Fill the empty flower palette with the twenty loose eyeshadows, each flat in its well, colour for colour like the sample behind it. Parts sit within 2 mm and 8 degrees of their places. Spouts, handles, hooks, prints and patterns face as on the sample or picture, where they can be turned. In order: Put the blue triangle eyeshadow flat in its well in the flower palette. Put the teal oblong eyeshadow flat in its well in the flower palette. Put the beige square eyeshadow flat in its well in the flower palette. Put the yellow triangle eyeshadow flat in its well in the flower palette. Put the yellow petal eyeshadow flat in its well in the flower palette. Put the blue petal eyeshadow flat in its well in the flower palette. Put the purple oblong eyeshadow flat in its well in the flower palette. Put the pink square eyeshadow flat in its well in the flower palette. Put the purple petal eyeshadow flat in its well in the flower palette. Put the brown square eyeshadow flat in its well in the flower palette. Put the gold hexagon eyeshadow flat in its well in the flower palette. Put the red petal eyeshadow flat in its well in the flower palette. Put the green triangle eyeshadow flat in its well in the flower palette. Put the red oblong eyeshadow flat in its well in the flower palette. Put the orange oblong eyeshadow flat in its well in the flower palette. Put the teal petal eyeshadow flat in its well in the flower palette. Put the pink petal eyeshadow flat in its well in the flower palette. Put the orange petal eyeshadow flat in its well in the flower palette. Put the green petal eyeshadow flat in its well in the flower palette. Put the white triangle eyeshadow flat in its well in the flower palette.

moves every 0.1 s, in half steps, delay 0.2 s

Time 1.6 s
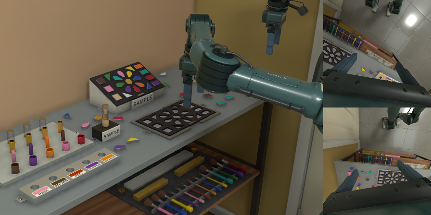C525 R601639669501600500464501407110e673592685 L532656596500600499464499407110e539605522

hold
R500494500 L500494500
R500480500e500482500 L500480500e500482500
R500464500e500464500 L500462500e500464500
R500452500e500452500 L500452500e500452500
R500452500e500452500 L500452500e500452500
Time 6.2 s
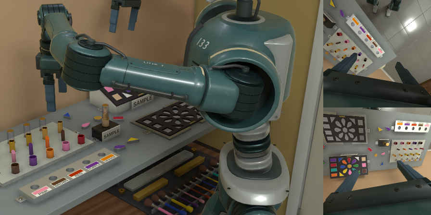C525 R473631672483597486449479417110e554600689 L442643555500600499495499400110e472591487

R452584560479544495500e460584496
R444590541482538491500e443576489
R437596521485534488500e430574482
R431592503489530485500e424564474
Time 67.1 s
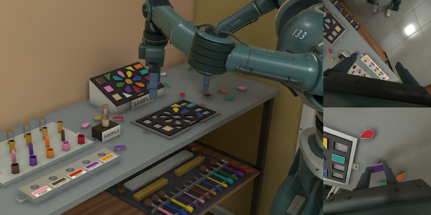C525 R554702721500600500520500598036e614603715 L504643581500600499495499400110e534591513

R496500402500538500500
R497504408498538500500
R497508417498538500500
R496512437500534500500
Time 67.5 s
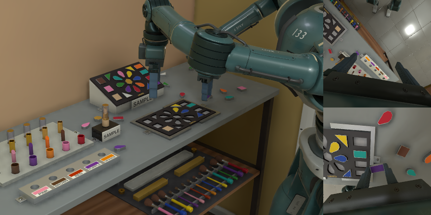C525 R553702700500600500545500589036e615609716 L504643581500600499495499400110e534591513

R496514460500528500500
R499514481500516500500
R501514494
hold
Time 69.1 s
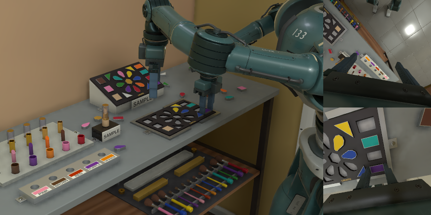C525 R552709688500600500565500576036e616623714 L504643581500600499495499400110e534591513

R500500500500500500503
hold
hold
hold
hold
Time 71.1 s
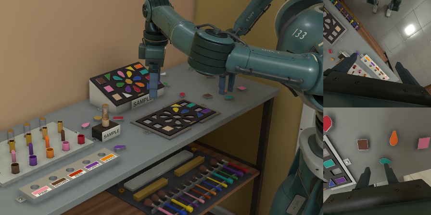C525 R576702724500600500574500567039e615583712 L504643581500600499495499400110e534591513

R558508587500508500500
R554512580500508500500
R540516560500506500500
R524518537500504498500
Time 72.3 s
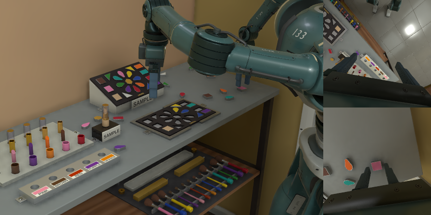C525 R594706750500600500580500560039e621592714 L504643581500600499495499400110e534591513

R500510500502500500497
R500502500
R500500500500500500497
hold
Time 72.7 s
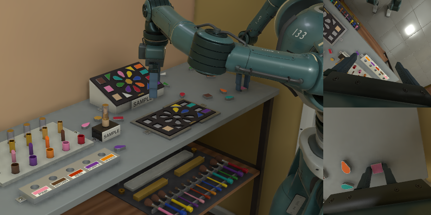C525 R593710749500600500580500560033e620594714 L504643581500600499495499400110e534591513

R500500502500500500497
hold
R500500500500500500497
hold
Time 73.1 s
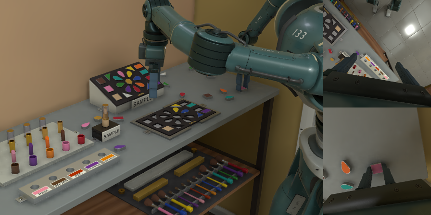C525 R593710750500600500580500560029e620594714 L504643581500600499495499400110e534591513

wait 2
R500484500
R499472498
R490468489500498500500
R479476476500496500500
R460482457500496500500
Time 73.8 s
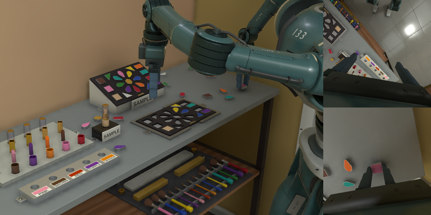C525 R592705748500600500579500561029e620590714 L504643581500600499495499400110e534591513

R442488436500496500500
R430494420500494500500
R423498414500494500500
R421498414e481512503
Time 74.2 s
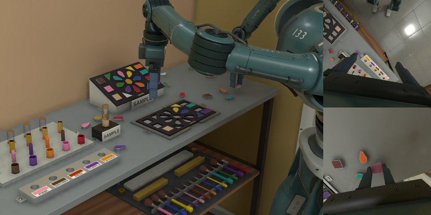C525 R582703737500600500578500563029e617586713 L504643581500600499495499400110e534591513

R423500414498496500500
R421500414498494501500
R423500414500494500500
R423500414500496500500
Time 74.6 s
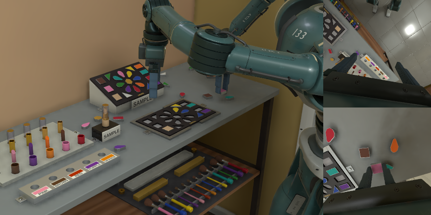C525 R565703719500600500575500566029e614591714 L504643581500600499495499400110e534591513

R422500416500496502500
R422500416500496502500
R424498418500496500500
R422500416500494500500
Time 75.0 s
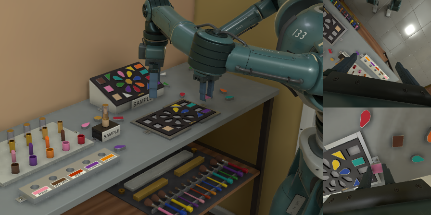C525 R549703701500600500573500569029e615615715 L504643581500600499495499400110e534591513

R421500414500494500500
R422500412500494500500
R422500412500494500500
R423500414500494500500
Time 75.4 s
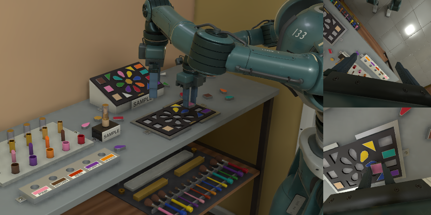C525 R532702684500600500570500571029e603643706 L504643581500600499495499400110e534591513

R423500414500494500500
R426504417500494500500
R433506425
R450510444500496502500
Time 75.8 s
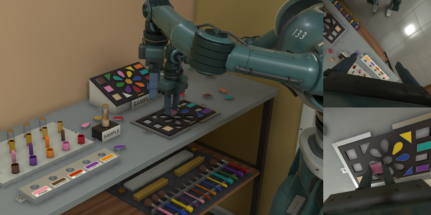C525 R516703666500600500567500574029e585652693 L504643581500600499495499400110e534591513

R469514467500496502500
R487516484
R495514495
R500510500
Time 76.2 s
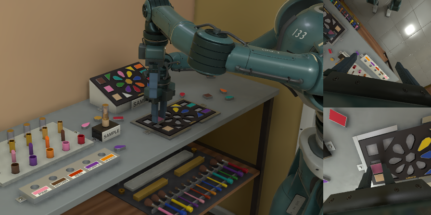C525 R508705658500600500565500576029e577655686 L504643581500600499495499400110e534591513

hold
hold
hold
R500502502
R500504502
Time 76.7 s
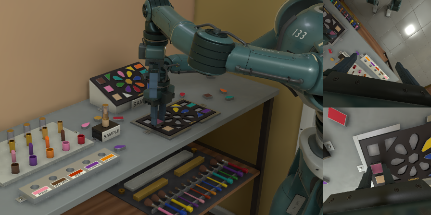C525 R508707658500600500565500576029e577655686 L504643581500600499495499400110e534591513

R500506502
R500506500
R500508500
R500510500
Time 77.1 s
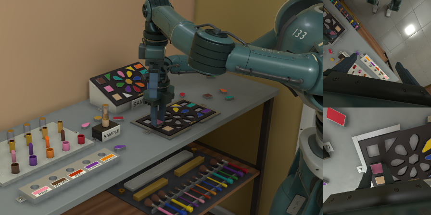C525 R508708658500600500565500576029e577655686 L504643581500600499495499400110e534591513

hold
hold
hold
hold
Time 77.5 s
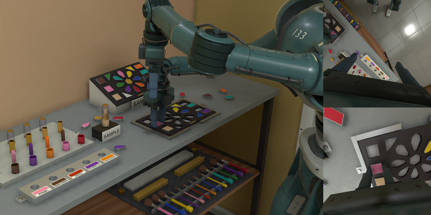C525 R508709658500600500565500576029e578656686 L504643581500600499495499400110e534591513

hold
R500500500500500500504
hold
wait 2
R500492500
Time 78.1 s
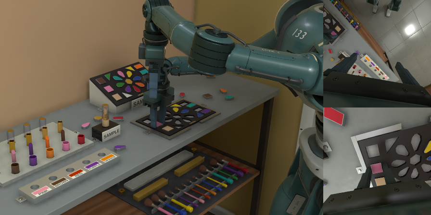C525 R508709658500600500565500576033e578656686 L504643581500600499495499400110e534591513

R500482498500502500515
R492476490500506500500
R484474475500512500500
R465478452500518498500
R450484429500522498500
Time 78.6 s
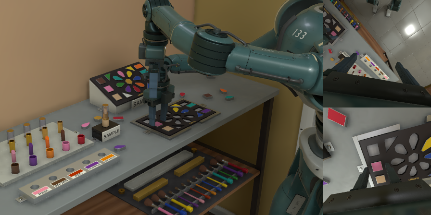C525 R507705657500600500567500574048e575655685 L504643581500600499495499400110e534591513

R441490415500522500500
R438494412500522500500
R438498412500522500500
R437500409500524500500
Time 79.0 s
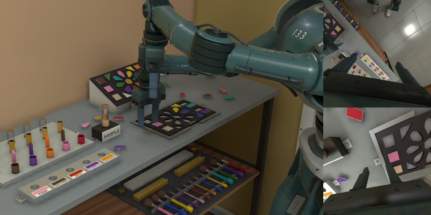C525 R496702642500600500578500563048e562654670 L504643581500600499495499400110e534591513

R440506412500524502500
R444510420500522502500
R459516442500520502500
R474518464500516500500
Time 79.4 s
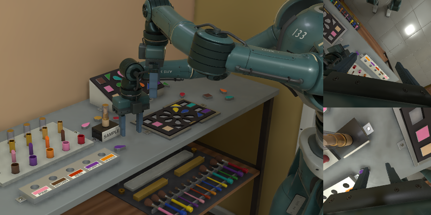C525 R483703624500600500587500549048e551649651 L504643581500600499495499400110e534591513

R487514484500510500500
hold
hold
hold
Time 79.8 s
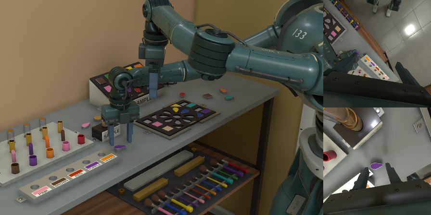C525 R478706617500600500592500540048e548646644 L504643581500600499495499400110e534591513

R500516502
R500530500500500500497
R500528500
hold
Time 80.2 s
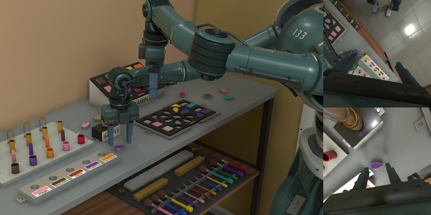C525 R478708617500600500592500540048e548646643 L504643581500600499495499400110e534591513

R500502500500500502497
hold
R500500500500500500497
hold
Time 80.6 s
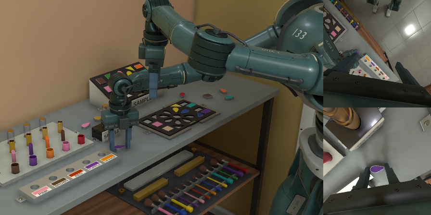C525 R478710617500600500592500540042e549647643 L504643581500600499495499400110e534591513

R500500500500500500497
hold
hold
R500484500
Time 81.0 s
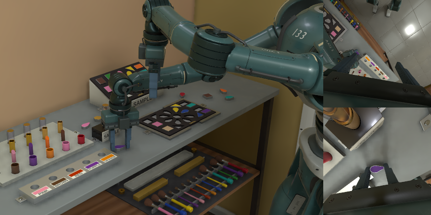C525 R478710617500600500592500540038e548647643 L504643581500600499495499400110e534591513

R502470500500498500500
R506466508500488500500
R516474519500476500500
R532480535500468500500e524526552
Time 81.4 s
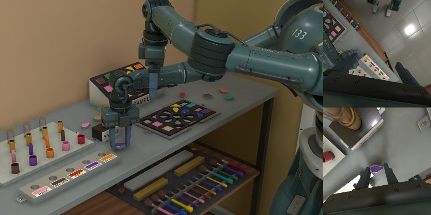C525 R479706617500600500591500541038e549647645 L504643581500600499495499400110e534591513

R547484551500462500500
R556490562500460500500
R560496565500460500500
R562500565500460498500
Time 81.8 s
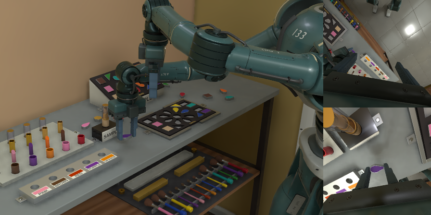C525 R486702625499600500579501562038e555652659 L504643581500600499495499400110e534591513

R562502565500460498500
R560502565500460500500
R560500565500460500500
R560500565500460500500
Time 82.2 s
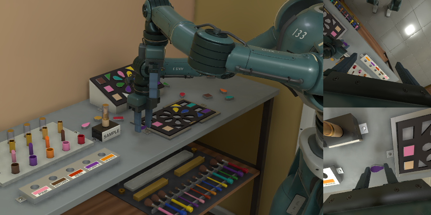C525 R501702640500600500554500584038e567655676 L504643581500600499495499400110e534591513

R560500565500460500500
R560500565500460500500
R560500565500460498500
R558504563500460498500
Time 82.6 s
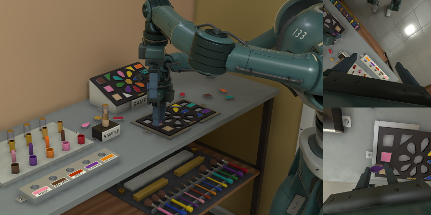C525 R512702652499600500531500595038e579652690 L504643581500600499495499400110e534591513

R552508555500460500500
R539512541500464500500
R524514527500472500500
R511516513500484498500
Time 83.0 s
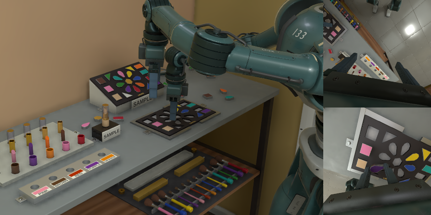C525 R524703665500600500500500600038e590646701 L504643581500600499495499400110e534591513

R503514503
R500510500
R500504500
hold
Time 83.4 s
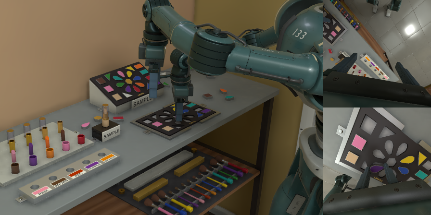C525 R526706667501600500492500600038e592645701 L504643581500600499495499400110e534591513

hold
R498502500500498502500
R498504500
R500508500
R500510500
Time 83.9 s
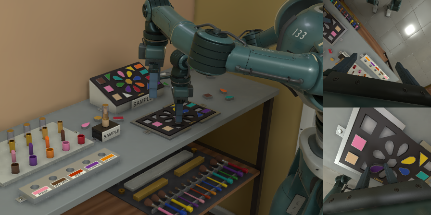C525 R526707667500600500492500600038e592646701 L504643581500600499495499400110e534591513

R500510500
R500510500
hold
hold
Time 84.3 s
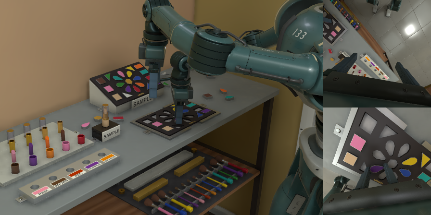C525 R526709667500600500492500600038e592646701 L504643581500600499495499400110e534591513

hold
R500500500500500500504
hold
hold
hold
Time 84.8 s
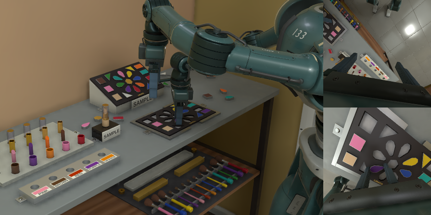C525 R526709667500600500492500600042e592646701 L504643581500600499495499400110e534591513

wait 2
R500492500
R501482502500500500496
R505474512500494500500
R512474524500490500500
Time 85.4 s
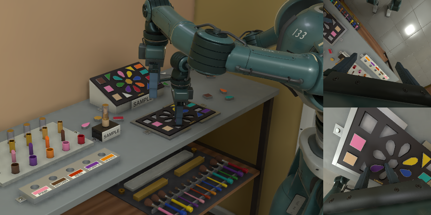C525 R526707667500600500492500600042e592646701 L504643581500600499495499400110e534591513

R522478549500486500500
R534484569500484500500
R542490585500482500500
R545494590500482500500
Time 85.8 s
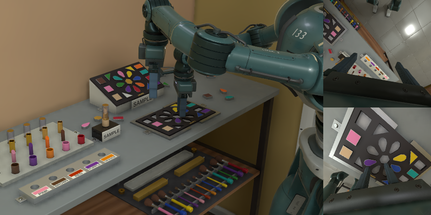C525 R531702678500600500481500598038e598638707 L504643581500600499495499400110e534591513

R544498592500482500500
R544500592500482500500
R546502592500482500500
R547500591500482500500
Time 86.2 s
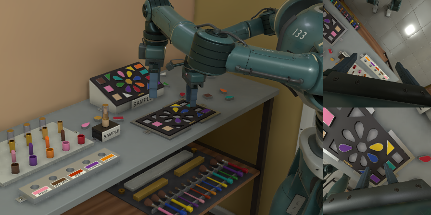C525 R540702695500600500469500595038e609624714 L504643581500600499495499400110e534591513

R546500592502482500500
R543502590502482500500
R542506587500482500500
R539510580500482500500
